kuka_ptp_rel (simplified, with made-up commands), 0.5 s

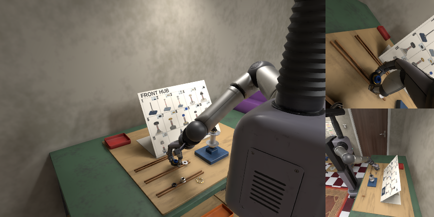R joints 108 55 38 125 -149 -56 106, 447 -171 44, -1 0 -100, 99 -15 0, 30, tips 12 17 105, 20 59 105, 5 60 105, -8 36 47. Torso joints 842. Base. Camera -15 343 549, 67 -65 -37, -70 -72 -1

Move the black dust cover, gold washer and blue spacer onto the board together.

PTP_REL {A1 -1.81, A2 -0.78, A3 -0.01, A4 -1.18, A5 -1.61, A6 0.43, A7 1.34}
GRIP(15.8)
